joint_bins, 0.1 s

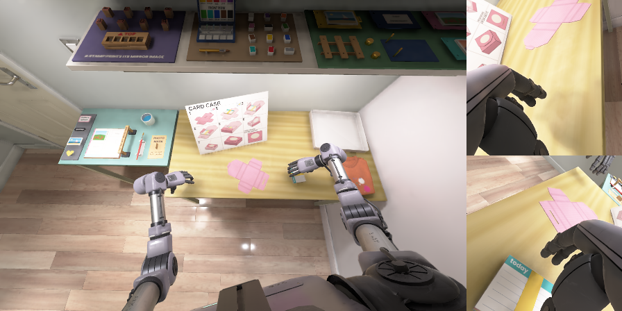R joints 8 33 62 71 -84 -107, 359 -446 46, 0 0 -100, 9 100 0, 92, tips 15 -7 124, 25 99 125, 5 100 125, -16 100 122, -38 96 106. L joints 8 5 84 36 -84 -70, 435 218 75, -8 6 -100, -34 94 8, 96, tips 15 12 123, 26 -105 124, 5 -106 125, -16 -106 122, -40 -102 103. Torso joints 680. Base. Camera 215 -14 927, 36 -9 -93, -24 -97 0

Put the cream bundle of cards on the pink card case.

129 127 125 127 128 126 243 128 128 128 128 128 128 128 128 128 128 128 128 128 128 128 126 126 130 131 125 120 255 128 128 128 128 128 128 128 128 128 128 128 128 128 128 128 128 128 128 128
